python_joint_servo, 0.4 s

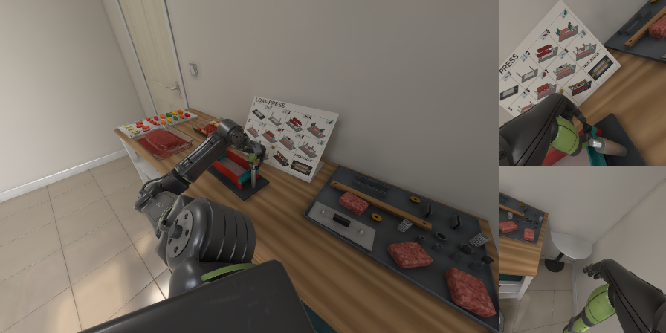R joints 155 72 -91 123 -68 107 -126, 279 -286 366, 0 0 -100, 100 0 0, 96, tips 15 -12 123, 21 106 124, 4 106 125, -13 107 122, -28 104 102. L joints 135 132 -106 117 64 -80 7, 257 595 80, 4 6 -100, -91 -41 -6, 10, tips 16 -29 124, 15 -63 126, 7 -45 63, -10 -43 56, -22 -42 51. Torso joints 394. Base. Head 71 37. Camera 47 83 497, 26 75 -60, 94 -33 0
right.servo_j([2.713, 1.255, -1.583, 2.138, -1.182, 1.870, -2.201])
right.gripper.move(0.096)
right.move_thumb(0.015, -0.012, 0.123)
right.move_index(0.021, 0.106, 0.124)
right.move_middle(0.004, 0.106, 0.125)
right.move_ring(-0.013, 0.107, 0.122)
right.move_little(-0.028, 0.104, 0.102)
left.servo_j([2.354, 2.297, -1.846, 2.046, 1.117, -1.394, 0.124])
left.gripper.move(0.010)
left.move_thumb(0.016, -0.029, 0.124)
left.move_index(0.015, -0.063, 0.126)
left.move_middle(0.007, -0.045, 0.063)
left.move_ring(-0.010, -0.043, 0.056)
left.move_little(-0.022, -0.042, 0.051)
torso.move(0.394)
base.move(0.000, 0.000, 0.000)
head.move(1.237, 0.649)

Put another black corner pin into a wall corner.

left.servo_j([2.373, 2.253, -1.805, 2.055, 1.138, -1.462, 0.152])
left.gripper.move(0.017)
left.move_thumb(0.015, -0.023, 0.125)
left.move_index(0.015, -0.068, 0.126)
left.move_middle(0.006, -0.044, 0.070)
left.move_ring(-0.009, -0.039, 0.061)
left.move_little(-0.021, -0.040, 0.057)
